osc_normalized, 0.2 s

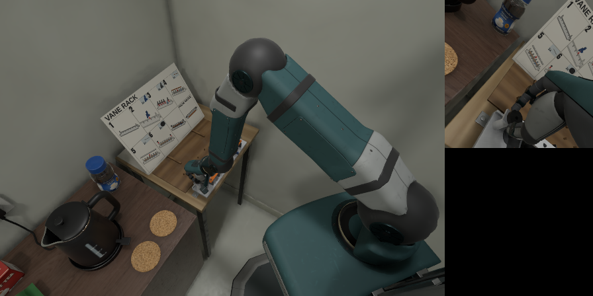R 465 283 80, 0 -5 -100, 80 60 -3, 8, tips 10 30 124, 19 62 125, 6 45 63. Base. Camera -9 342 878, 59 -20 -79, -32 -95 0

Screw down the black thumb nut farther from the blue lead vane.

[0.003, -0.002, -0.002, 0.085, 0.061, -0.167, 1.00, 0.000, 0.000, 0.000, 0.000, 0.000, 0.000, 0.000, 0.000, 0.000, -0.001, 0.000, 0.001]
